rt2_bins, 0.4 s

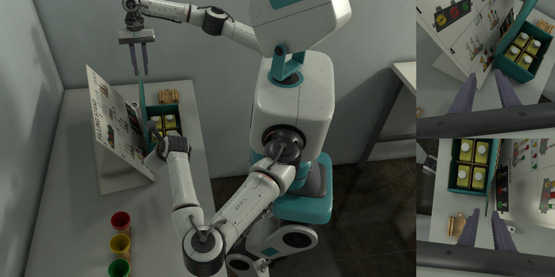R 609 -223 214, -9 23 -97, 94 34 0, 26. L 452 134 152, 49 -46 -74, -45 -86 24, 40. Base. Camera 101 872 1041, 15 -68 -71, -98 -22 0

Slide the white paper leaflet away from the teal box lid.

0 128 128 128 128 128 128 203 150 168 134 92 114 87 175 128 128 128
